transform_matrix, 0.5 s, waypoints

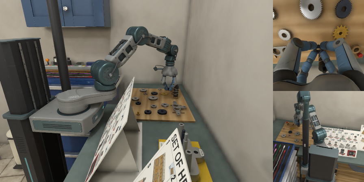R 555 411 896, 0 0 -100, 74 67 1, 19, tips 0 -19 156, 19 0 156, 0 19 157, -19 0 157. Base. Camera 447 -700 1292, -10 93 -36, 99 11 0
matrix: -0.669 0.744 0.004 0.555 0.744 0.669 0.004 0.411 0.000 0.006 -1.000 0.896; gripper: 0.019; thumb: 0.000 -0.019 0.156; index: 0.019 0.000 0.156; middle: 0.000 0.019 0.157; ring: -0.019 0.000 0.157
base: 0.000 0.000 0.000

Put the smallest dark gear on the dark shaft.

matrix: -0.683 0.731 0.000 0.560 0.731 0.683 0.002 0.219 0.002 0.001 -1.000 0.926; gripper: 0.004; thumb: 0.000 -0.008 0.150; index: 0.000 0.000 0.146; middle: 0.000 0.000 0.146; ring: 0.000 0.000 0.147
